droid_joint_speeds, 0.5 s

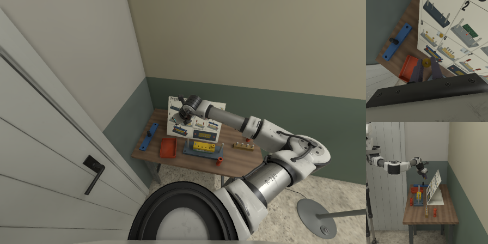R joints 68 89 -94 125 -105 62 25, 719 22 180, 39 27 -88, 58 -82 0, 20. Torso joints 609. Base. Head 0 49. Camera 248 0 712, 66 0 -75, 0 -100 0

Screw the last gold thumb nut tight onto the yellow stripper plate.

[0.53, -0.08, -0.20, 0.16, 0.00, -0.14, -0.45, 1.00, 0.000, 0.000, 0.000, 0.000, 0.00, 0.00]
